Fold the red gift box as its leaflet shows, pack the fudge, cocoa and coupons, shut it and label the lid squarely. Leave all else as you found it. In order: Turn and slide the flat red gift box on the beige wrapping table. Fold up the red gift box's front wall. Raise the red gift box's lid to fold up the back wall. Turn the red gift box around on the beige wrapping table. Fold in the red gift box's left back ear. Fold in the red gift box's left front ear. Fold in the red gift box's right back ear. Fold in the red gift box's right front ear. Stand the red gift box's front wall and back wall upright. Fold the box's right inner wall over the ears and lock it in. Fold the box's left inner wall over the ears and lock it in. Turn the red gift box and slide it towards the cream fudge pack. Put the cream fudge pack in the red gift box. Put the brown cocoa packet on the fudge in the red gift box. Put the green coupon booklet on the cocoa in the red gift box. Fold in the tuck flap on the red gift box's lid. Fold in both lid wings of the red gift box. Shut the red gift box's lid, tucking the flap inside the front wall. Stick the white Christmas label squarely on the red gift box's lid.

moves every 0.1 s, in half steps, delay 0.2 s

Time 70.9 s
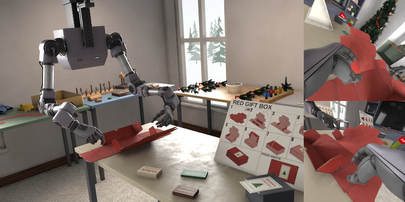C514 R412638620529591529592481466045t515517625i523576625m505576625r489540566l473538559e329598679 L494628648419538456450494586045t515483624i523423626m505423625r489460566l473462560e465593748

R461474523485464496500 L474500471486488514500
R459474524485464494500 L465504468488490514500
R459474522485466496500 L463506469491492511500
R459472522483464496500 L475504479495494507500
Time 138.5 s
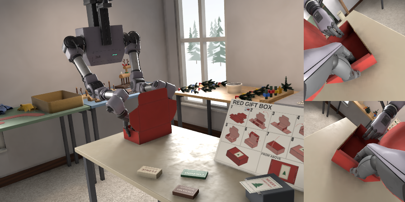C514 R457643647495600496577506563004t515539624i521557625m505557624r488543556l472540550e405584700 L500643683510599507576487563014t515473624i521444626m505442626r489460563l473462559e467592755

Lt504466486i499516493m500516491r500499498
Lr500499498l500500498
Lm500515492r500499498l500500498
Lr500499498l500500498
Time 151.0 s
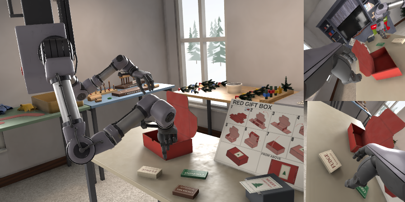C514 R500625529501600498514502599075t514502624i525591625m505592625r489540566l473538559e427593476 L485579665534590471436545562045t515483624i523423625m505423625r489460566l473463559e381575676

R468500401502534500500 L487416566482482484500
R476500427502524500500 L491436550488486487500
R490498469502510500500 L497470525
R501500496 L501492508498498498500
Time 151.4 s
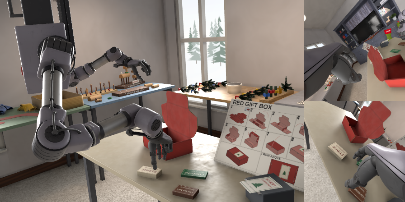C514 R493625510500600499535501593075t514502624i525591625m505592625r489540566l473538559e422565440 L482563677547582466434558549045t515483624i523423625m505423625r489460566l473463559e369557689

hold
hold
L500502500 B501504499
B504514494
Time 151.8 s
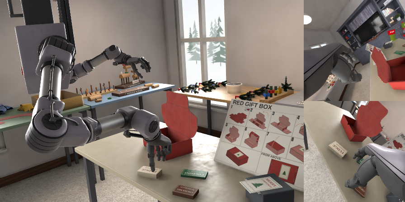C514 R493625509500600500536500593075t514502624i525591625m505592625r489540566l473538559e422562438 L483561678547581465434559547045t515483624i523423625m505423625r489460566l473463559e369556690

B508529488
B511543482
B514553479
B515558477
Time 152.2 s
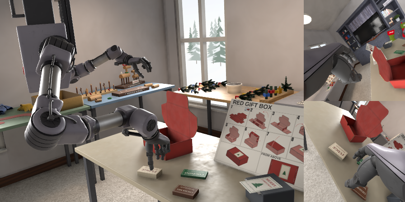C514 R492625514500600500538500592075t514502624i525591625m505592625r489540566l473538559e420562443 L485562683547581464436559549045t515483624i523423625m505423625r489460566l473463559e371556696

B515558477
B514554478
B512545481
B509534486
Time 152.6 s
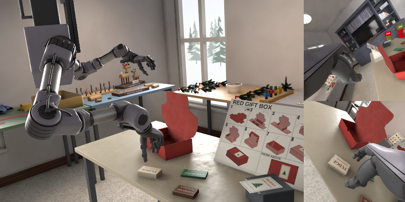C514 R486625536500600500545500589075t514502624i525591625m505592625r489540566l473538559e408562471 L491561704544581461439559554045t515483624i523423625m505423625r489460566l473463559e380556727

B505519492
hold
hold
hold
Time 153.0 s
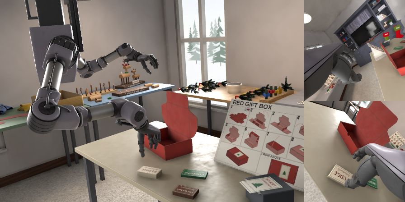C514 R484625543500600500548500588075t514502624i525591625m505592625r489540566l473538559e405562481 L495561712543581460441559556045t515483624i523423625m505423625r489460566l473463559e384556737

hold
hold
hold
hold
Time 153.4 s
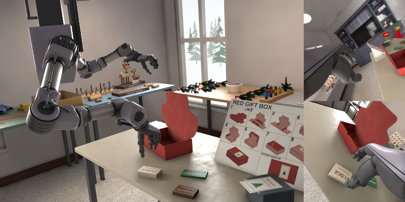C514 R484625542500600500548500588075t514502624i525591625m505592625r489540566l473538559e405562481 L495562711543581460441559555045t515483624i523423625m505423625r489460566l473463559e383556737

R500542500
R498582500
R495598507502502500500
R498588502
R500570498
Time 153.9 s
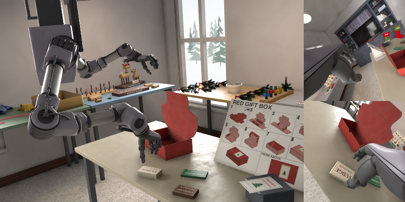C514 R484636542500600500548500588075t514502624i525591625m505592625r489540566l473538559e399577493 L495562711543581460441559555045t515483624i523423625m505423625r489460566l473463559e383556737

R502548500
R500524500
R500508500
hold
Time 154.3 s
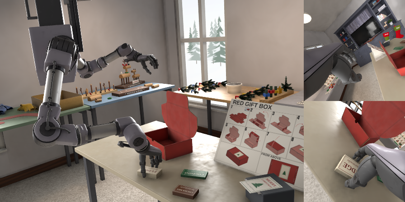C514 R484650543500600500548500587075t514502624i525591625m505592625r489540566l473538559e397584502 L495562711543581460441559555045t515483624i523423625m505423625r489460566l473463559e383556737

hold
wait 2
R500500498
R502498498
R502498498
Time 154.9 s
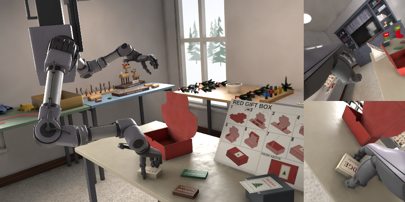C514 R484650543500600500549500587075t514502624i525591625m505592625r489540566l473538559e397584502 L495562711543581460441559555045t515483624i523423625m505423625r489460566l473463559e383556737

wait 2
Rt501503500i500498500m500498500
Rt501506500i499495500m500495500
Rt500506500i499495500m500495500
Rt500506500i499495500m500495500
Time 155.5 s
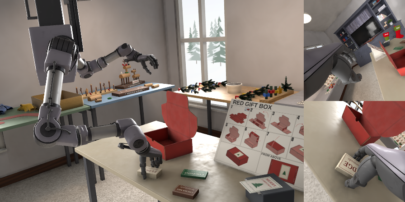C514 R484650542500600500549500587070t515504624i524589625m505589625r489540566l473538559e398584502 L495562711543581460441559555045t515483624i523423625m505423625r489460566l473463559e383556737

Rt500505500i499495500m500495500
Rt500505500i500495500m500495500
Rt500505500i500495500m500495500
Rt500504500i500495500m500495500
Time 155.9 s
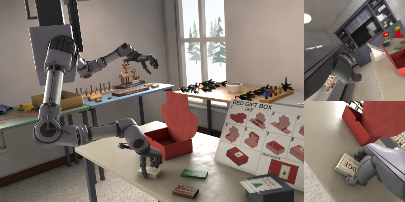C514 R484650542500600500549500587057t515511624i524582625m505583625r489540566l473538559e397584502 L495562711543581460441559555045t515483624i523423625m505423625r489460566l473463559e383556737

Rt500499500i500495500m500495500
Rt500502500i500499500m500499500
Rt500508500i500499500m500499500r500500498l500500499
Rt501514499i500497500m500498499r500500497l500500497
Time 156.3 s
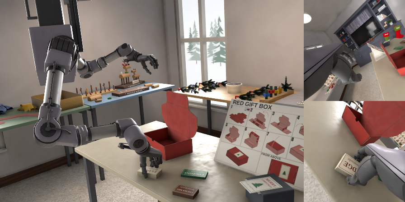C514 R484650542500600500549500587053t515511624i523578625m505579625r489540566l473538559e397584502 L495562711543581460441559555045t515483624i523423625m505423625r489460566l473463559e383556737

Ri500496500m500496499r500500497
Rt501512498i499493499m500493498r500500497l500500498
Rt501511499i499492499r500500497l500500498
Rm500493499r500500497l500500498
R500496500r500500497l500500498
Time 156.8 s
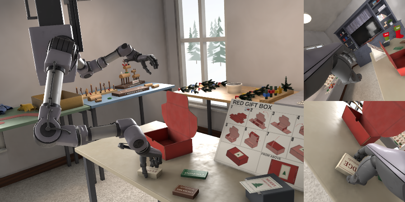C514 R484650542500600500549500587050t515515624i523579625m505580625r489541562l473538556e397584502 L495562711543581460441559555045t515483624i523423625m505423625r489460566l473463559e383556737

R500476500
R500450500i500494499r500501497l500501498
R502428498
R500418498
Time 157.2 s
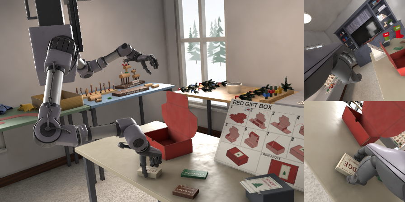C514 R484646542500600500549500587050t515514624i523578625m505579625r488541559l473538554e398581498 L495562711543581460441559555045t515483624i523423625m505423625r489460566l473463559e383556737

R500412498t501513499m500495499r500501499l500501498
R500420500
R500448500
R500482502
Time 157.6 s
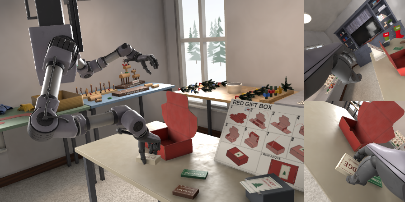C514 R484631542500600500549500587050t515514624i523578625m505579625r488542557l473539552e401570486 L495562711543581460441559555045t515483624i523423625m505423625r489460566l473463559e383556737

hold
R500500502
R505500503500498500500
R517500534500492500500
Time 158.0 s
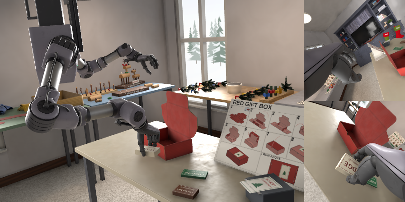C514 R484625542500600500549500587050t515514625i523578625m505579625r488542556l472539551e405561480 L495562711543581460441559555045t515483624i523423625m505423625r489460566l473463559e383556737

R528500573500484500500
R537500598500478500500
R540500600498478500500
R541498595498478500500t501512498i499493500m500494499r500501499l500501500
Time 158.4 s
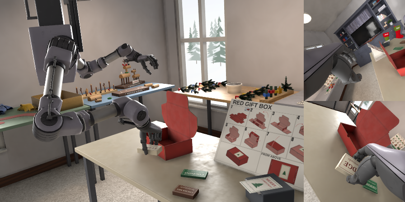C514 R488625552500600501542499591050t515514625i523579625m505579625r488542556l472539551e406585502 L495562711543581460441559555045t515483624i523423625m505423625r489460566l473463559e383556737

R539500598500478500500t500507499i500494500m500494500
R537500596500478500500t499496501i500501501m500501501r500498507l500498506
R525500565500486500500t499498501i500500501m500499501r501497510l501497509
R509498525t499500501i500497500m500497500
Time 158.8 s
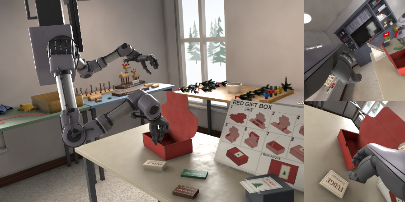C514 R496625572500600500526500597027t516529623i523569625m505571624r488543556l472540551e418599539 L495562711543581460441559555045t515483624i523423625m505423625r489460566l473463559e383556737

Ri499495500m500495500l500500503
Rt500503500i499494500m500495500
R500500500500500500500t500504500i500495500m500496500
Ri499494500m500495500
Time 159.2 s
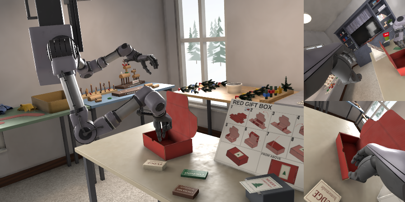C514 R498625578500600500522500598025t515528624i522567625m505568625r489540566l473537559e420599544 L495562711543581460441559555045t515483624i523423625m505423625r489460566l473463559e383556737

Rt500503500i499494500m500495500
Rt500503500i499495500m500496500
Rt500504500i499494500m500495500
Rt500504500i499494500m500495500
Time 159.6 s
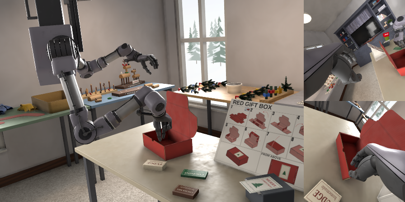C514 R498625578500600500522500598015t515531624i522560626m505562625r489540566l473538559e420599544 L495562711543581460441559555045t515483624i523423625m505423625r489460566l473463559e383556737

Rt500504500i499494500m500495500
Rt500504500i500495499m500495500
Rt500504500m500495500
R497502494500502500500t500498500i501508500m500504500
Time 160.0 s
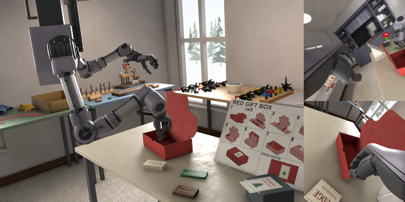C514 R498625578500600500522500598004t515536624i521553626m505556625r489540566l473538559e420599544 L495562711543581460441559555045t515483624i523423625m505423625r489460566l473463559e383556737

R489504477500506500500t500493500i501512500m500509500
R483508462500510500500t500490500i501514500m500512500
R480510456500512500500t500489500i501512500m500511500
R482510456500512500500t500489500i501511500m500511500
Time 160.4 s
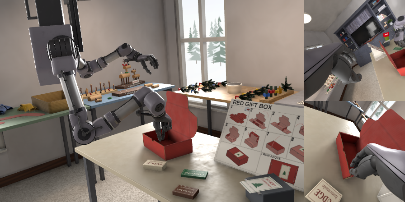C514 R497625575500600500525500597012t515534624i522560625m505560625r489540566l473538559e417599538 L495562711543581460441559555045t515483624i523423625m505423625r489460566l473463559e383556737

R482510458500512500500t500488500i501511500m500511500
R482510458500512500500t500488500i501511500m500511500
R482510458500512500500t500488500i501511500m500511500
R483512464500510500500t500489500i501510500m500511500
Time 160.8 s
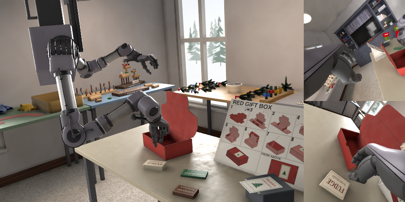C514 R493627566500600500533500594040t515520624i523575625m505575625r489540566l473538559e410596523 L495562711543581460441559555045t515483624i523423625m505423625r489460566l473463559e383556737

R488518473500508500500t500489500i501510500m500511500
R492526483t500492500i501508500m500508500
R497532490
R499528496
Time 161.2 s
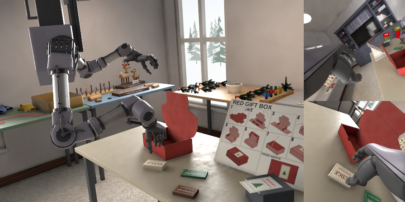C514 R490630559500600500539500592065t515507624i524587625m505587625r489540566l473538559e406592515 L495562711543581460441559555045t515483624i523423625m505423625r489460566l473463559e383556737

R500516500
hold
hold
hold
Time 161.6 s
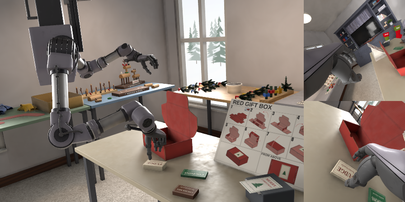C514 R490635558500600500540500592074t515503624i525591625m505591625r489540566l473538559e405593516 L495562711543581460441559555045t515483624i523423625m505423625r489460566l473463559e383556737

hold
R500500502
hold
R500500502
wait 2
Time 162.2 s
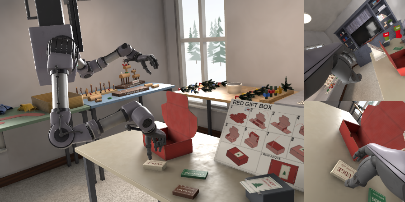C514 R490635558500600500540500592074t515503624i525591625m505591625r489540566l473538559e405593516 L495562711543581460441559555045t515483624i523423625m505423625r489460566l473463559e383556737

R498536500
R498570500
R496572503
R498552502
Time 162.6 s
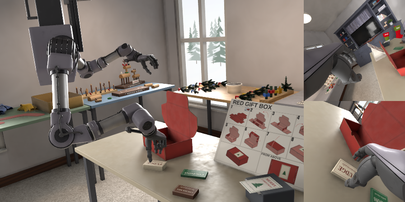C514 R490643558500600500540500592074t515503624i525591625m505591625r489540566l473538559e404594520 L495562711543581460441559555045t515483624i523423625m505423625r489460566l473463559e383556737

R500528498
hold
R500500500
hold
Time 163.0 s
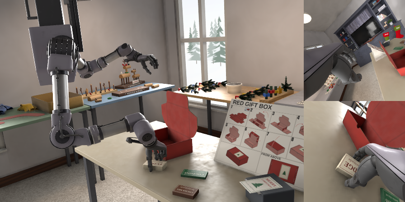C514 R489650559500600500540500592074t515503624i525591625m505591625r489540566l473538559e403596523 L495562711543581460441559555045t515483624i523423625m505423625r489460566l473463559e383556737

Rt500502500i500497500m500498500
Rt500505500i499494500m500495500
Rt500505500m500495500
Rt500505500i499494500m500495500
Rt500504500i499494500m500495500
Rt500504500i499494500m500495500
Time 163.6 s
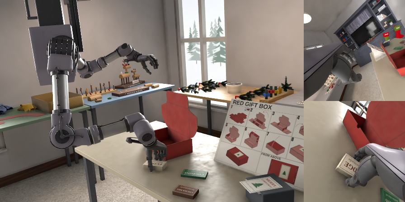C514 R489650559500600500540500592064t515507624i524586625m505587625r489540566l473538559e403596523 L495562711543581460441559555045t515483624i523423625m505423625r489460566l473463559e383556737

Rt500504500i499495500m500495500
Rt500504500i500495500m500495500
Rt500499500i500499500m500495500
Rt500499500m500495500
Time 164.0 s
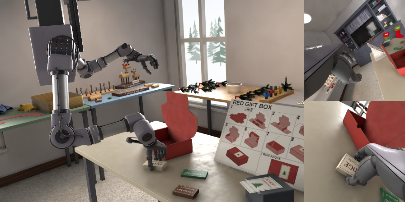C514 R489650559500600500540500592054t515511624i523579625m505581625r489540566l473538559e403596523 L495562711543581460441559555045t515483624i523423625m505423625r489460566l473463559e383556737

Rt500503500i500499500m500499500
Rt500509500i500497500m500499500r500500499l500500499
Rt501514499i500495500m500497499r500500497l500500497
Ri500494500m500496499
Rt501513498i499493499m500494498r500500497l500500498
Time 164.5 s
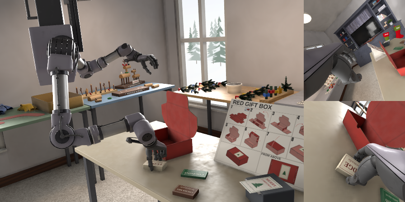C514 R489650559500600500540500592051t515512625i523578625m505578625r489540564l473538558e403596523 L495562711543581460441559555045t515483624i523423625m505423625r489460566l473463559e383556737

Rt501512499i499492499m500493499r500500497l500500498
Rl500500498
Rm500494499r500500497l500500498
R500496500
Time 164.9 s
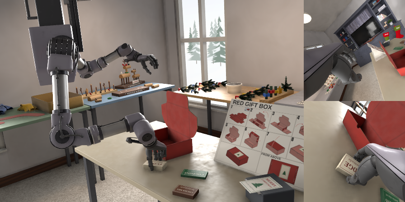C514 R489650559500600500540500592050t515513624i523577625m505577625r489540561l473538555e403596523 L495562711543581460441559555045t515483624i523423625m505423625r489460566l473463559e383556737

R500474500i500494499r500501497l500501498
R500450500
R502430500
R500418500r500501499l500501498
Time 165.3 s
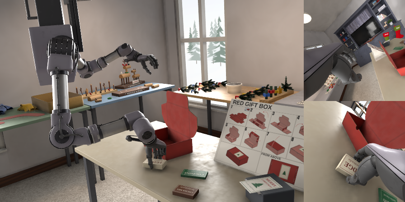C514 R489645559500600500540500592050t515513624i523577625m505577625r488541557l473538553e403595521 L495562711543581460441559555045t515483624i523423625m505423625r489460566l473463559e383556737

R500414500
R500418498
R500448500
hold
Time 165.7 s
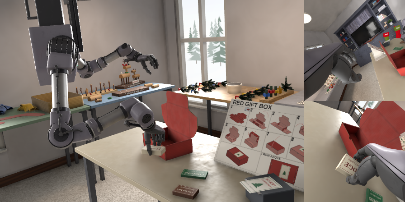C514 R489627559500600499540500592050t515513624i523577625m505577625r488542556l472539551e406591512 L495562711543581460441559555045t515483624i523423625m505423625r489460566l473463559e383556737

hold
hold
hold
hold
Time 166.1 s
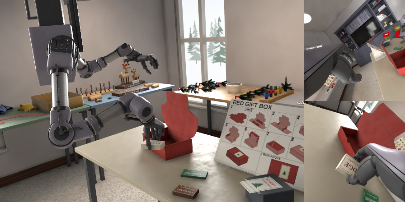C514 R489625559500600500540500592050t515513624i523577625m505577625r488542556l472539551e407590511 L495562711543581460441559555045t515483624i523423625m505423625r489460566l473463559e383556737

R502500500
hold
R502500498
hold
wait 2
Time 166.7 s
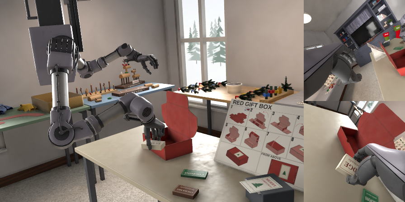C514 R490625558500600500540500592050t515513624i523577625m505577625r488542556l472539551e407590510 L495562711543581460441559555045t515483624i523423625m505423625r489460566l473463559e383556737

R518500540500490500500
R535500582500480500500
R547498611502476500500
R547496607500474500500
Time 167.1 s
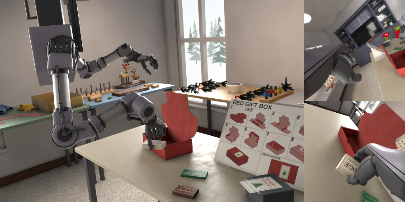C514 R493625566500600500533500594050t515513625i523577625m505577625r488542556l472539551e412596525 L495562710543581460441559555045t515483624i523423625m505423625r489460566l473463559e383556737

R544498599498474500500
R542498599500474500500
R539502598500476500500
R533512582500480498500
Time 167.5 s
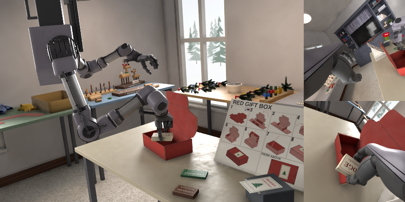C514 R503625588500600500515500599050t515513625i523577625m505577625r488542556l472539551e426599558 L495562711543581460441559555045t515483624i523423625m505423625r489460566l473463559e383556737

R524538555500486498500
R512562529500494500500
R503578510
R500584500
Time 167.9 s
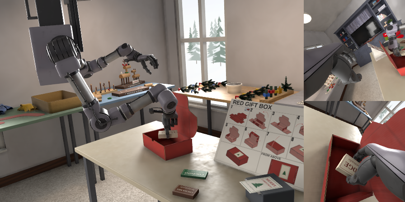C514 R508633601500600500504500600050t515513625i523577625m505577625r488542556l472539551e432595570 L495562711543581460441559555045t515483624i523423625m505423625r489460566l473463559e383556737

R500572498
R500554498
R500526500
hold
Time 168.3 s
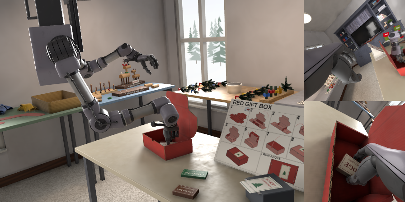C514 R508648602499600500504500600050t515513625i523577625m505577625r488542556l472539551e432596569 L495562711543581460441559555045t515483624i523423625m505423625r489460566l473463559e383556737

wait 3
R500500498t500506500i500497500m500497500
Rt500501500i500499500m500499500
Rt500499500i500501500m500501500
hold
Rt500499500i500501500m500501500
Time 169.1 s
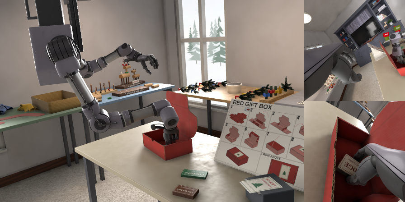C514 R508649601500600500504500600054t515510625i523579625m505579626r488542556l472539551e431596568 L495562711543581460441559555045t515483624i523423625m505423625r489460566l473463559e383556737

Ri500501500m500501500
Rt500495500i501505500m500505500
Rt500493500i501509500m500511500r500499505l500499504
Rt500491500i501511500m500515499r500498506l501498505
Rt500495500m500514499r500498506l501498505
Rt500499500m500506500r500499505l500500505
Rm500498500
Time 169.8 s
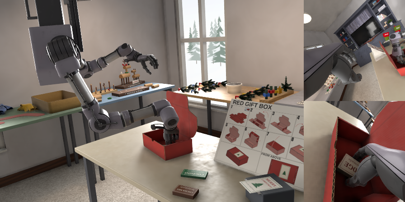C514 R508649601500600500504500600074t515502625i524590626m505592625r489540561l473538555e431596568 L495562711543581460441559555045t515483624i523423625m505423625r489460566l473463559e383556737

Rl500500502
Rm500496500
R500476502r500500501
R500432502
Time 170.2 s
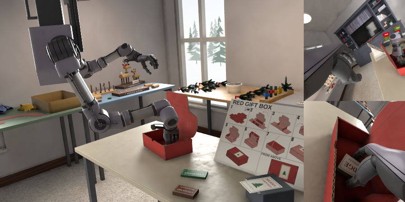C514 R508649601500600500504500600075t515502625i525591626m505593625r489540565l473538559e431596568 L495562711543581460441559555045t515483624i523423625m505423625r489460566l473463559e383556737

R502404498
R503404490
R504422471500504500500
R506450443500508500500
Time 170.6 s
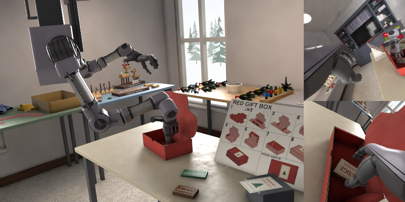C514 R508634601500600500504500600074t515502625i525591626m505591625r489540566l473537559e432595570 L495562711543581460441559555045t515483624i523423625m505423625r489460566l473463559e383556737

R507476416500512502500
R510492398500514502500
R512498393500514500500
R512500391500514500500
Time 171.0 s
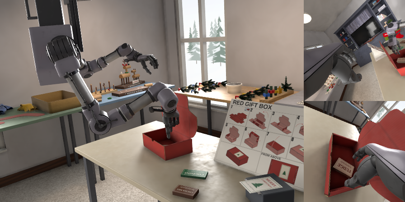C514 R509625588500600500511500599074t515502625i525591626m505591625r489540566l473537559e433597553 L495562711543581460441559555045t515483624i523423625m505423625r489460566l473463559e383556737

R512500391500516500500
R512502391500516502500
R512500391500516500500
R512500393500516500500
